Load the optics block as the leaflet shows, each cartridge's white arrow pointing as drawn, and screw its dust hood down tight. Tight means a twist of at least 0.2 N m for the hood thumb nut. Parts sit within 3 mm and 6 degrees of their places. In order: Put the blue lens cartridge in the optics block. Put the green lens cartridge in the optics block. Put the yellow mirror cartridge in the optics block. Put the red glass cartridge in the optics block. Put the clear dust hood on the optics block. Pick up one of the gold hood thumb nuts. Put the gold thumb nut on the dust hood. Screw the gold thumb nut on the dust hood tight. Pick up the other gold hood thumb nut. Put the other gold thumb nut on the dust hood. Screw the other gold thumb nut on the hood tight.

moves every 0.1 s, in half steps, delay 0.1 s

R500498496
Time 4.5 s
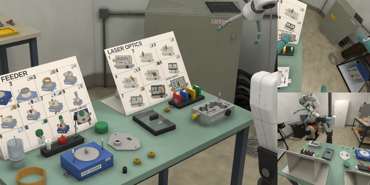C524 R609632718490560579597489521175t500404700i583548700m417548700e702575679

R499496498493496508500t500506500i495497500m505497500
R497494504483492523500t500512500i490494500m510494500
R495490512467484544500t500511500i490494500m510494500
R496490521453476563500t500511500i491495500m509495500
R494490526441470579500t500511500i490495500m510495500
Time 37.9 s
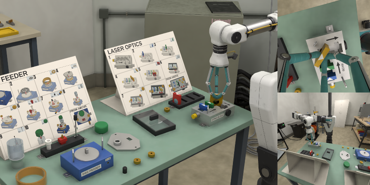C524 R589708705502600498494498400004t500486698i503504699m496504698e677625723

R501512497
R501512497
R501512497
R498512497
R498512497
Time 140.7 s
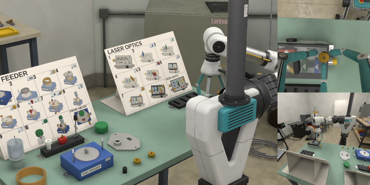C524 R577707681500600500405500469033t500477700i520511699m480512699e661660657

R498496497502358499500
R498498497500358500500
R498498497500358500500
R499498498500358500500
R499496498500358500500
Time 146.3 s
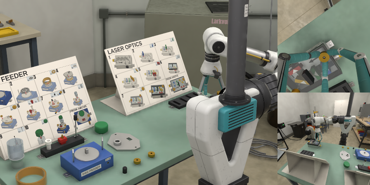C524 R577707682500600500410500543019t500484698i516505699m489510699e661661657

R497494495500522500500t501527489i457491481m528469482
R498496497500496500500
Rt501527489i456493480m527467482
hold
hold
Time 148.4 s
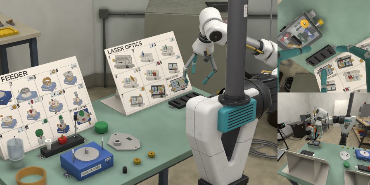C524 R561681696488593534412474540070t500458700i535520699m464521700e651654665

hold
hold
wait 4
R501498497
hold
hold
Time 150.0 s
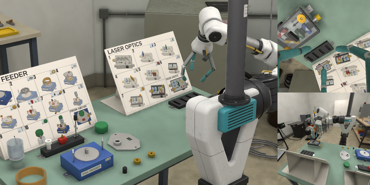C524 R561680696488593535412473540070t500458700i535520699m464521700e651654665

done
